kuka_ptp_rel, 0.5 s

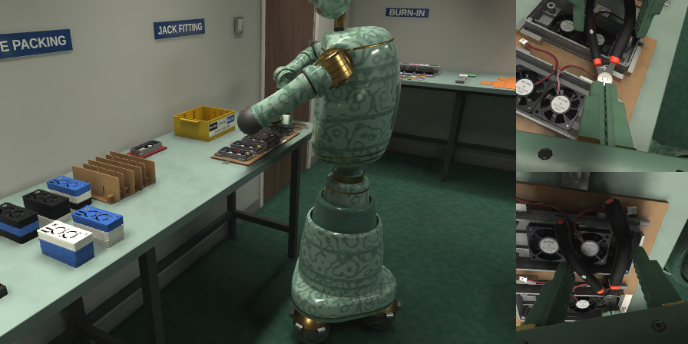R joints 86 69 -105 135 -127 78 130, 314 -232 55, -6 19 -98, -99 -10 4, 56. L joints 65 16 -97 111 -146 42 0, 312 -147 49, 0 -78 -63, -100 2 -1, 0. Torso joints 303. Base. Camera -22 1648 607, 22 -90 -38, -97 -24 0

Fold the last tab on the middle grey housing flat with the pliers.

R: PTP_REL {A1 1.18, A2 -0.35, A3 0.73, A4 1.23, A5 0.50, A6 1.78, A7 0.57}
R: GRIP(46.9)
L: PTP_REL {A1 3.59, A2 0.76, A3 0.79, A4 3.97, A5 0.74, A6 2.58, A7 2.04}
L: GRIP(5.0)
